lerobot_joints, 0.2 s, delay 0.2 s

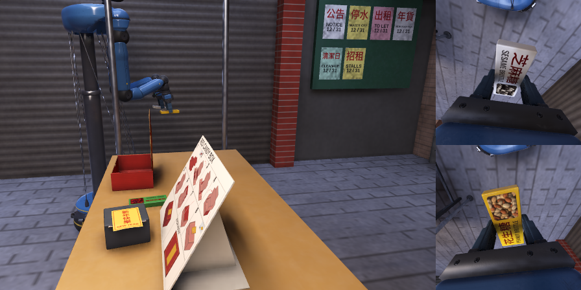R joints -23 -5 116 -4 -102 22, 407 -95 146, 18 0 -98, 0 100 0, 55. L joints -17 -9 120 -3 -102 16, 397 130 146, 17 0 -99, 1 100 0, 55. Torso joints 766. Base. Camera -133 -2377 502, 36 90 -26, 93 -38 1
{"right_j1.pos": -22.8, "right_j2.pos": -5.3, "right_j3.pos": 116.4, "right_j4.pos": -4.2, "right_j5.pos": -101.8, "right_j6.pos": 21.7, "right_grip.pos": 58, "left_j1.pos": -17.0, "left_j2.pos": -8.6, "left_j3.pos": 119.8, "left_j4.pos": -2.8, "left_j5.pos": -101.7, "left_j6.pos": 15.9, "left_grip.pos": 58, "t1.pos": 766.1, "forward.pos": 0.0, "left.pos": 0.0, "turn_left.pos": 0.0}

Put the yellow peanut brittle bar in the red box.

{"right_j1.pos": -22.6, "right_j2.pos": -5.1, "right_j3.pos": 116.2, "right_j4.pos": -4.1, "right_j5.pos": -101.8, "right_j6.pos": 21.6, "right_grip.pos": 55, "left_j1.pos": -17.0, "left_j2.pos": -8.4, "left_j3.pos": 119.6, "left_j4.pos": -2.8, "left_j5.pos": -101.8, "left_j6.pos": 15.9, "left_grip.pos": 55, "t1.pos": 766.2, "forward.pos": -62.8, "left.pos": -14.8, "turn_left.pos": 3.4}
